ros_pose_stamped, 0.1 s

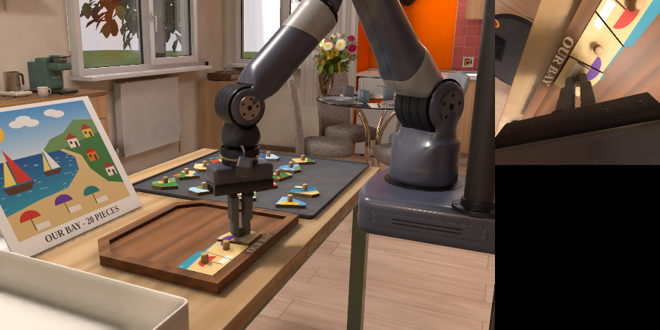R 322 373 41, 0 -1 -100, 65 76 0, 11. Base. Camera -79 1138 376, 44 -87 -24, -89 -45 0
pose: {position: {x: 0.3219, y: 0.3727, z: 0.0415}, orientation: {x: 0.345, y: 0.939, z: -0.003, w: 0.001}}
gripper: {position: 0.0111}
base: {forward: 0.0000, left: 0.0000, turn_left: 0.000}

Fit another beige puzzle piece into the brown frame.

pose: {position: {x: 0.3214, y: 0.3742, z: 0.0377}, orientation: {x: 0.345, y: 0.939, z: -0.002, w: 0.001}}
gripper: {position: 0.0000}
base: {forward: 0.0001, left: -0.0002, turn_left: 0.000}
